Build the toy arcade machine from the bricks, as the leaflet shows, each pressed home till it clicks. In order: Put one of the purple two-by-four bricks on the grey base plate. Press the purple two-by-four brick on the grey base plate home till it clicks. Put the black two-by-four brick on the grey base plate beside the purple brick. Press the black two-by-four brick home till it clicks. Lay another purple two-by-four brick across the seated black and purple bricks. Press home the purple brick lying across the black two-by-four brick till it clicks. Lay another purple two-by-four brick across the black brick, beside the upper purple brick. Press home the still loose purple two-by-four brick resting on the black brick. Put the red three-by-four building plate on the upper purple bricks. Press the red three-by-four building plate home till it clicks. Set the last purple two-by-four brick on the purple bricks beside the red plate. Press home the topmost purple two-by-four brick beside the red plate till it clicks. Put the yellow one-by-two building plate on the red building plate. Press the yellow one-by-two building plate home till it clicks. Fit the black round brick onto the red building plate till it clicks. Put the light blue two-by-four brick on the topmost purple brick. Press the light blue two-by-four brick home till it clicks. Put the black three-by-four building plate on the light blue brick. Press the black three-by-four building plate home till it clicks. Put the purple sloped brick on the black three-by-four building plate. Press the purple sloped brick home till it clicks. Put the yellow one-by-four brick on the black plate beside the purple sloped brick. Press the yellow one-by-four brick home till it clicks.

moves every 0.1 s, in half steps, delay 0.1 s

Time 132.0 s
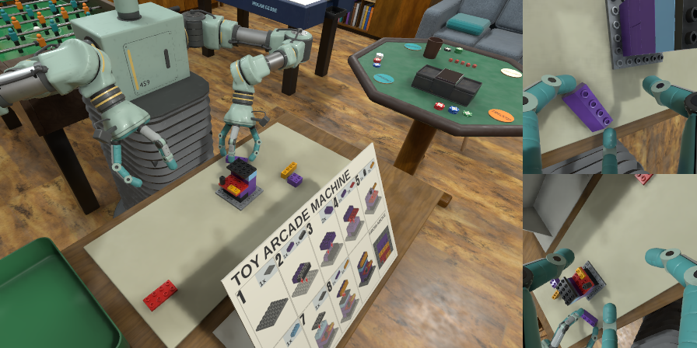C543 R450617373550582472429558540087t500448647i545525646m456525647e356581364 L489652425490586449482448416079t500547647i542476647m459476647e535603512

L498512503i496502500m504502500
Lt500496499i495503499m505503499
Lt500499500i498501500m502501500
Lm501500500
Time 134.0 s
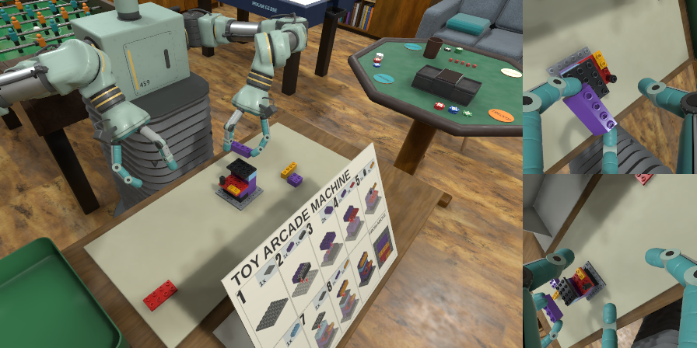C543 R450617372550582472429558540087t500448647i545525646m456525647e356581364 L492623399469585458447448433071t500543647i538478646m462478647e526586490

L503518492m504501500
Li496500500
hold
hold
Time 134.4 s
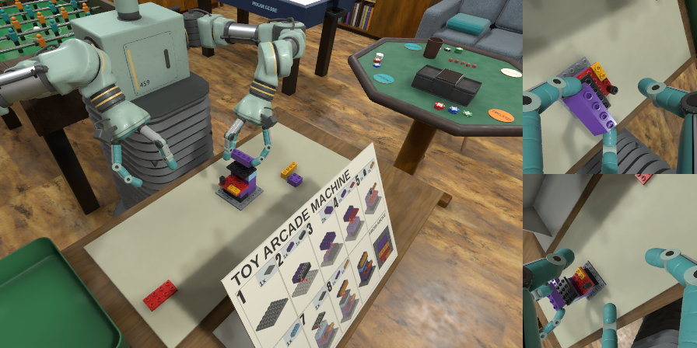C543 R450617373550582472429558540087t500448647i545525646m456525647e356581364 L492626396468585459445448435071t500543647i538479646m462478647e525588489

L501512503502500501500m504501499
L501524503503498502500
L501526503
L501518503i495500500
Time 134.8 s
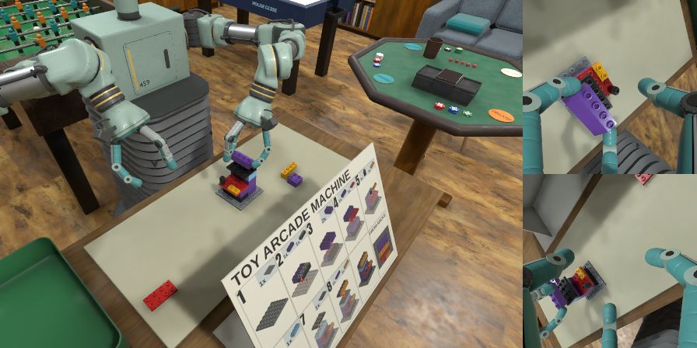C543 R450617373550582472429558540087t500448647i545525646m456525647e356581364 L492629396467586460446448434071t500543647i538478646m462478646e525590489

L501510503m504501500
L501506503
hold
Li495500500
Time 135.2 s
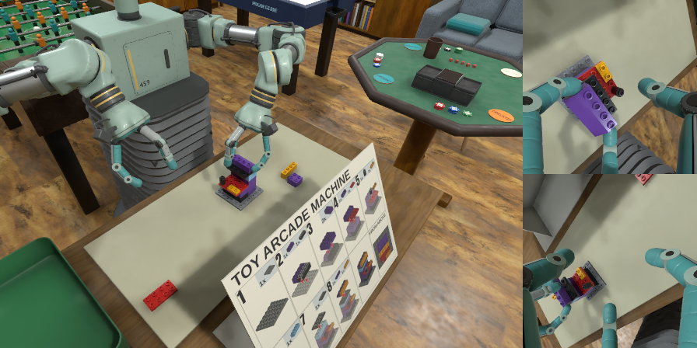C543 R450617373550582472429558540087t500448647i545525646m456525647e356581364 L493631396468586460446448433071t500543647i538479647m462479646e525591489

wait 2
Lt500508500i503495500m497496500
L496500502t500509500i505494500m495495500
Li506494500m495494500
L499498502500500500500i505498500m496497500
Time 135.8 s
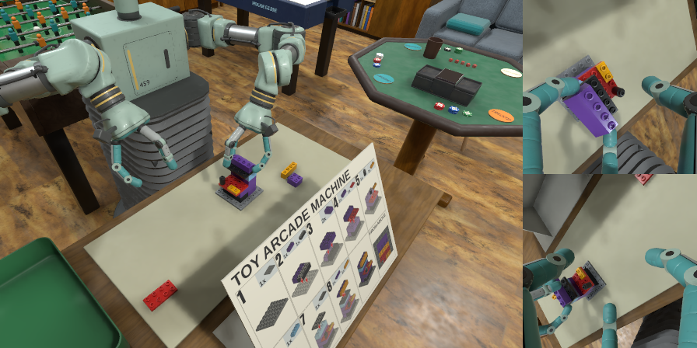C543 R450617373550582472429558540087t500448647i545525646m456525647e356581364 L492632396468586460446448433082t500551647i541474647m459475647e525591489

L501496503i503500500m497499500
hold
Lm499501500
L498494503500502500500
L499480502505508496500
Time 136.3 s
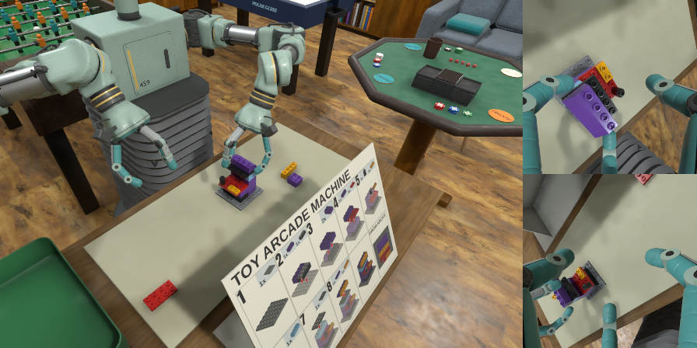C543 R450617373550582472429558540087t500448647i545525646m456525647e356581364 L492631396468586460446448433087t500552647i544474647m455474647e525591488

L498466503509516489500
L496456507515524484500
L490458512520530480500
L484468521522532478500
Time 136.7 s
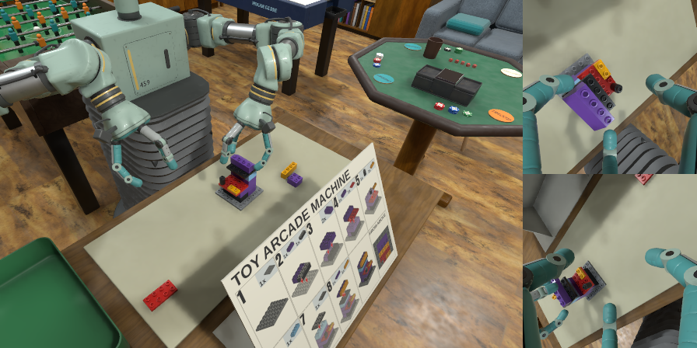C543 R450617373550582472429558540087t500448647i545525646m456525647e356581364 L492626397469590469437456436087t500552647i544474647m455474647e520582483

L478480529523534477500
L478488533523534477500
L477492535523534477500
L476494537523534477500
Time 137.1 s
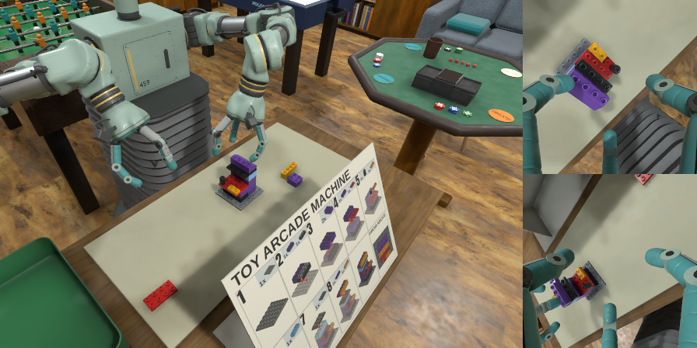C543 R450617373550582472429558540087t500448647i545525646m456525647e356581364 L489624401476596485421472445087t500552647i544474647m455474647e515574479

L477498535522534478500
L482508527519530482500
L488518518514522486500
L493524510508512491500
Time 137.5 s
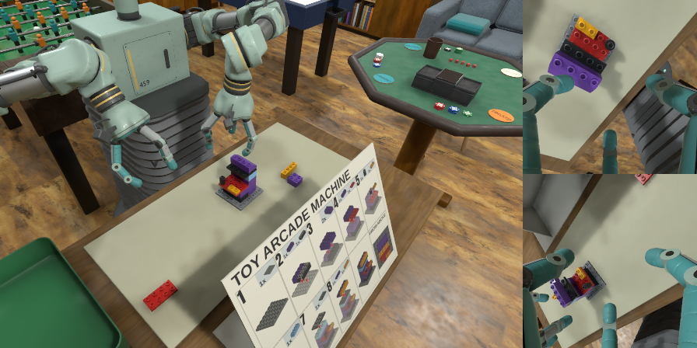C543 R450617373550582472429558540087t500448647i545525646m456525647e356581364 L485624407489599503408491461087t500552647i544474647m455474647e507567474

L496526507
L496530507
L494534508
L493538510502500501500i501500500
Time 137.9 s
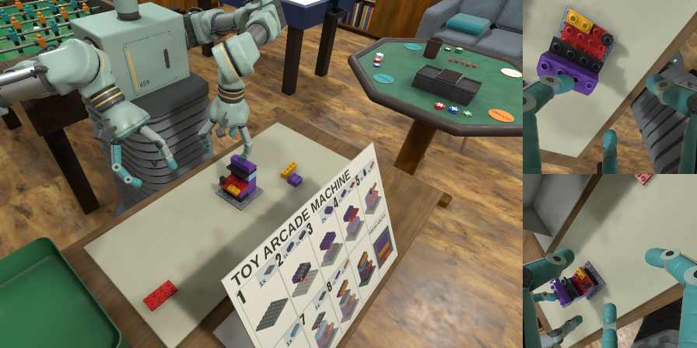C543 R450617373550582472429558540087t500448647i545525646m456525647e356581364 L485628407493600505407495464087t500552647i544474646m455474647e507569473

L493546510
L494540508i500501502
L494538508
Li499502504
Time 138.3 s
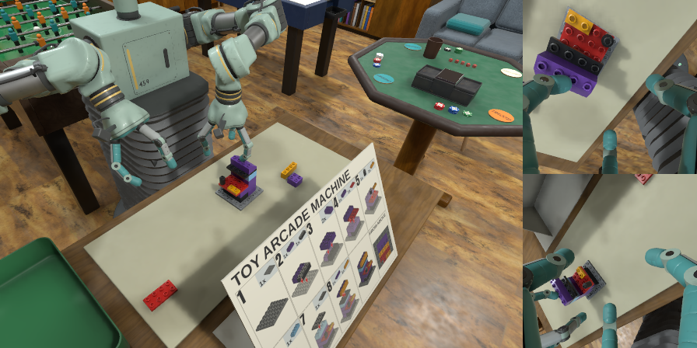C543 R450617373550582472429558540087t500448647i545525646m456525647e357581364 L484630408496600502407497464089t500552647i546473643m455474647e508570474

L496534507i499502505
hold
L497530508i499503506
L498518506
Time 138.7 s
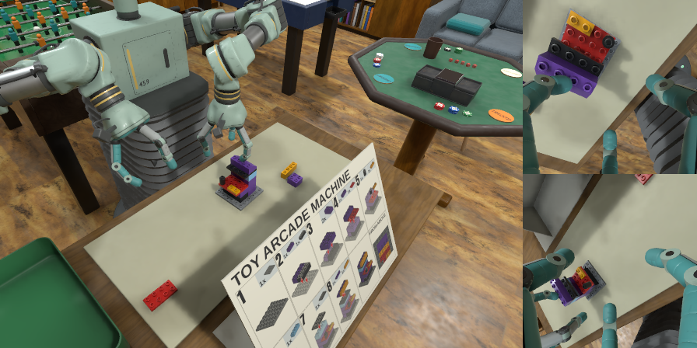C543 R450617373550582472429558540087t500448647i545525646m456525647e357582364 L484630408497600501407497464088t500552647i545473644m455474647e508570474

L502502504i499503506
L503488502i500503505
L504478501
L514464504504496508500
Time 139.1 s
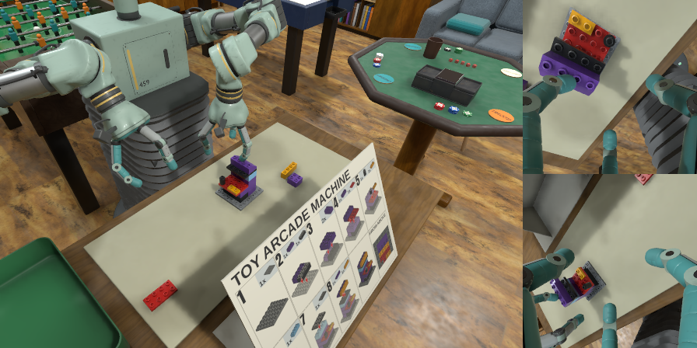C543 R450617372550582472429558540087t500448647i545525646m456525647e357582364 L485629407495600504407496464086t500552647i543475649m455474647e507569473

L522454510499490504500i502501500
L532464514493478503500i500499498
L533484515489466502500i500498497
L536500514487458501500i500498497
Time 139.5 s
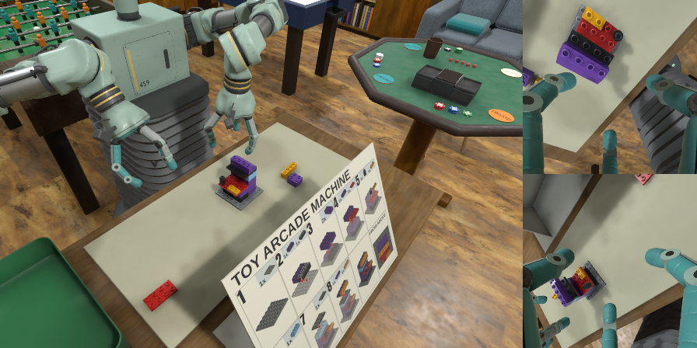C543 R450617373550582472429558540087t500448647i545525646m456525647e356581364 L490623409492600501411493454087t500552647i544475648m455474647e510566477

L534508513486456500500
L534510513486456500500
L532510514486456500500
L532510514486456500500
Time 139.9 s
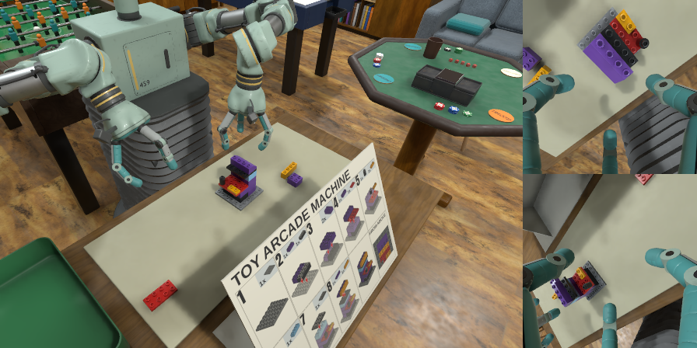C543 R450617373550582472429558540087t500448647i545525646m456525647e356581364 L496625410493599491427488433087t500552647i545474647m455474647e517569484

L533508512486456500500
L533510512484456499500
L533510512486456500500
L532510514486456500500
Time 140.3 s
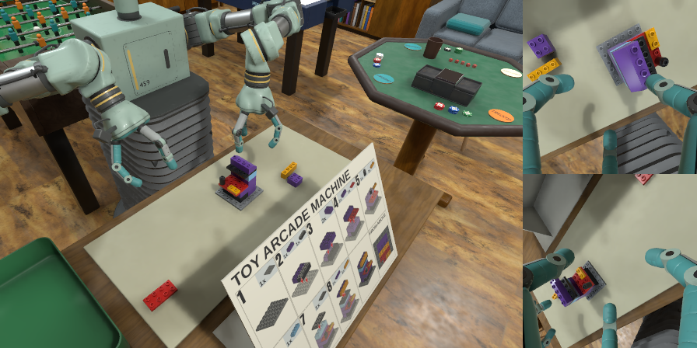C543 R450617373550582472429558540087t500448647i545525646m456525647e356581364 L501626411496598482444483419088t500552647i545474647m455474647e521571490

L532510514484456502500
L532510514483456501500
L533510512486454500500
L533510512486454500500
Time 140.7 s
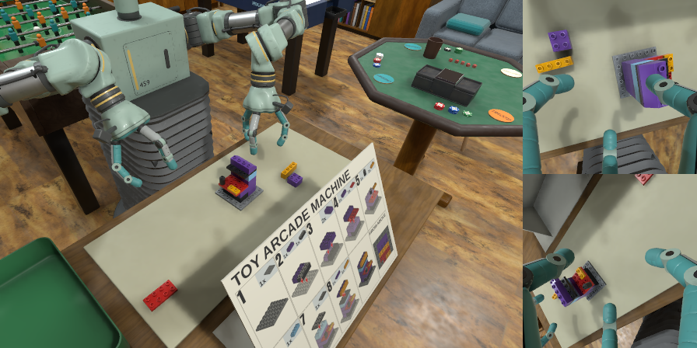C543 R450617373550582472429558540087t500448647i545525646m456525647e356581364 L507629413502596472468474409088t500552647i545474647m455474647e526574496

L531510511486456500500
L531510511484456499500
L533510512486456500500
L533510512486456500500
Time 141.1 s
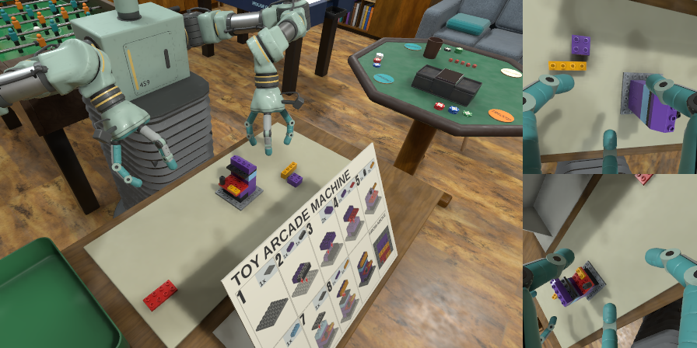C543 R450617373550582472429558540087t500448647i545525646m456525647e356581364 L514631415512593465497465406088t500552647i545474647m455474647e529578502

L533510512486456500500
L531510511486456500500
L531510511486456500500
L531510511486456500500
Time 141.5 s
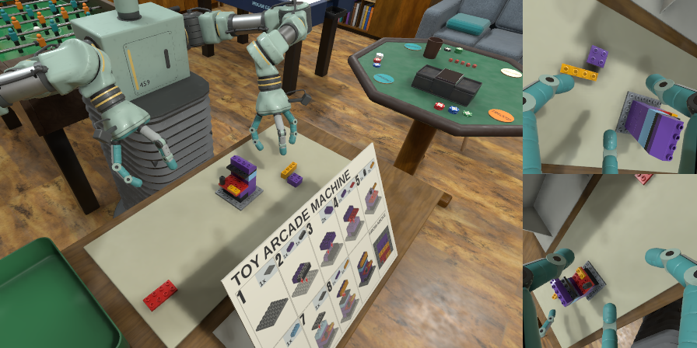C543 R450617373550582472429558540087t500448647i545525646m456525647e356581364 L520633416522590462522457412088t500552647i545474647m455474647e531580505

L531510511484456499500
L531510511484456499500
L531512511486456500500
L531512511486456500500
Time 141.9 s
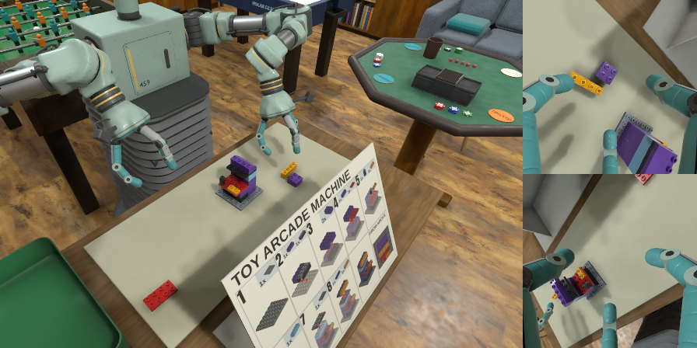C543 R450617373550582472429558540087t500448647i545525646m456525647e356581364 L526635417533586461544449426088t500552647i545474647m455474647e532582506

L531512511486456500500
L531512511486456500500
L529512510487460498500
L523518508491470499500
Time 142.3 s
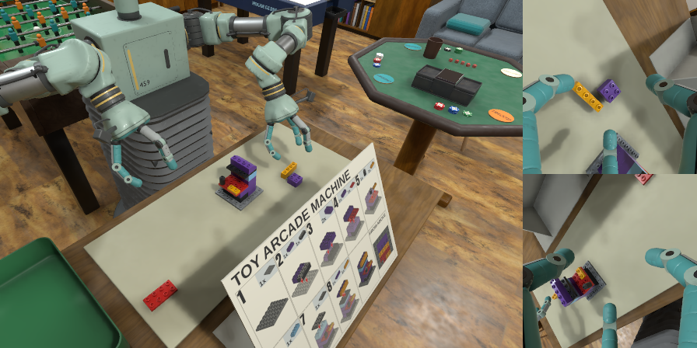C543 R450617373550582472429558540087t500448647i545525646m456525647e356581364 L532638419543583464561444444088t500552647i545474647m455474647e532585506

L519524508
L513520506497492501500
hold
hold
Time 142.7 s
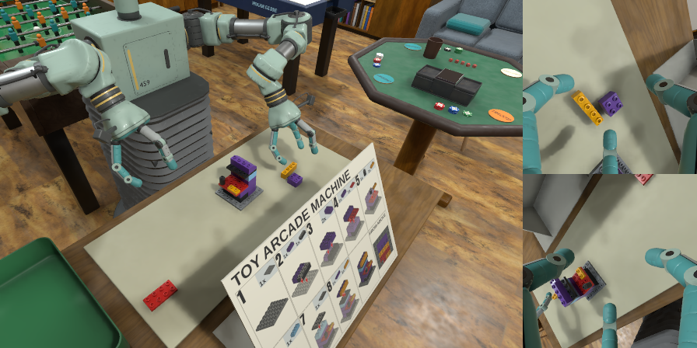C543 R450617373550582472429558540087t500448647i545525646m456525647e356581364 L534641420546582465565443450088t500552647i545474647m455474647e532587506

hold
hold
L491518492500502500500
L483536482
L482550481
